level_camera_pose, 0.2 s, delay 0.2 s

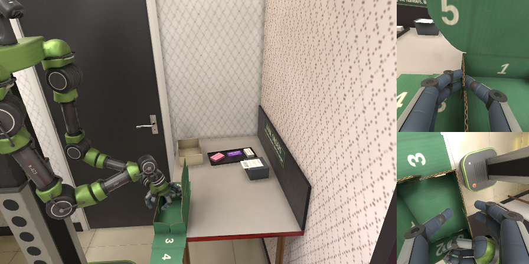R -241 835 928, -25 96 10, -95 -26 16, 39, tips 0 -26 145, 12 29 146, -12 30 146. L -161 886 1072, 92 37 -8, -9 0 -100, 0, tips 0 7 145, 12 -7 147, -12 -7 145. Base. Camera 1797, -3 45 89, 100 6 0
R440709482475596510405474516039t500500500i500500500m500500500 L460721518592537492491500400000t500500500i500500500m500500500 B500500500

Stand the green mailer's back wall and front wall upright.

R438702472480589540427459555052t500492501i500506500m500505500 L460722518593536492491500400000t500477487i500524487m500520488
